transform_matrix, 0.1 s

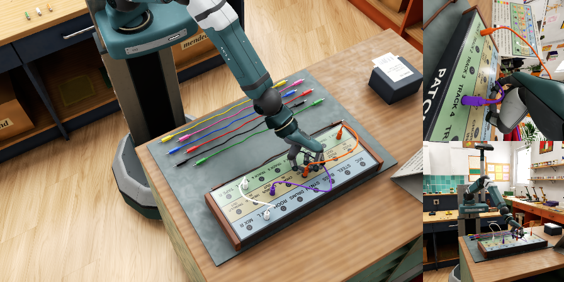R 728 277 80, 51 -27 -82, 50 87 3, 0, tips 15 36 106, 23 57 109, 6 45 62. Base. Camera 1245 -135 1147, -56 16 -81, 38 92 -7
matrix: -0.703 0.499 0.507 0.728 0.423 0.866 -0.266 0.277 -0.572 0.028 -0.820 0.080; gripper: 0.000; thumb: 0.015 0.036 0.106; index: 0.023 0.057 0.109; middle: 0.006 0.045 0.062
base: 0.000 0.000 0.000

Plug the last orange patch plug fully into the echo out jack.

matrix: -0.716 0.575 0.396 0.726 0.515 0.818 -0.257 0.276 -0.472 0.020 -0.881 0.079; thumb: 0.019 0.047 0.101; index: 0.021 0.044 0.102
